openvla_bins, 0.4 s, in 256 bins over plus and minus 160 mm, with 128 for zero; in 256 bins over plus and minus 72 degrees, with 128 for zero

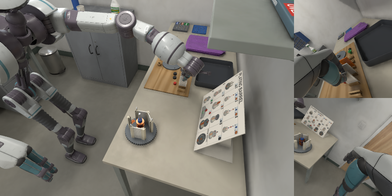R -353 205 506, 2 68 73, 96 19 -20, 119, tips 21 -14 152, 30 130 154, 6 130 155. L 251 -138 1129, -9 54 83, -5 83 -55, 0, tips 22 -48 153, 25 -70 155, 9 -55 93. Base. Camera 844, -2 -68 -73

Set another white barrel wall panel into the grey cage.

128 128 128 128 128 128 255 128 128 128 128 128 128 128 128 128 128 124 124 128 128 128 0 131 105 116 132 150 117 128 128 125 128 128 128
